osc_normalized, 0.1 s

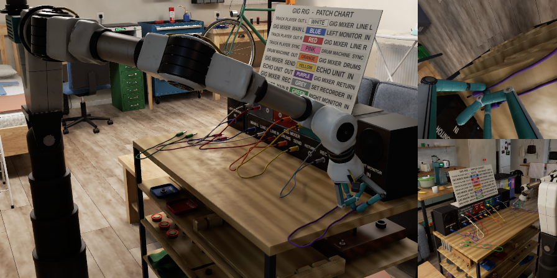R 648 -615 -14, 40 9 -91, -52 84 -15, 29, tips 0 -11 172, -38 -22 123, -7 5 171. Base. Camera -212 -1421 569, 45 84 -31, 88 -48 -2

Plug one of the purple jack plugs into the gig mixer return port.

[0.000, 0.000, 0.000, 0.000, 0.000, 0.000, 0.70, 0.000, 0.000, 0.000, 0.000, 0.000, 0.000, 0.010, -0.006, -0.003, 0.000, 0.000, 0.000]
